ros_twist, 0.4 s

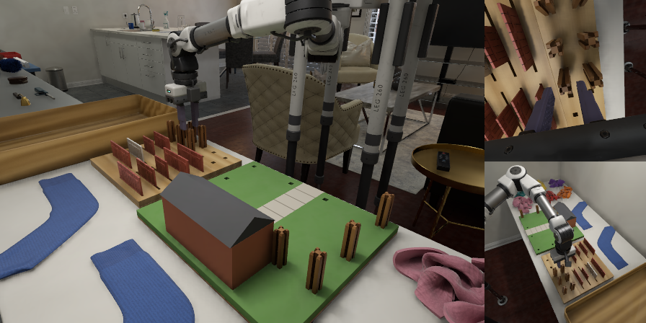R 597 -221 107, 0 0 -100, -100 8 0, 32. Base. Camera 1141 483 406, -67 -60 -43, -67 74 0

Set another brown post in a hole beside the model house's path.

twist: {linear: {x: -0.001, y: -0.001, z: -0.055}, angular: {x: 0.00, y: 0.00, z: 0.00}}
gripper: {position: 0.032}
cmd_vel: {linear: {x: 0.000, y: 0.000}, angular: {z: 0.000}}
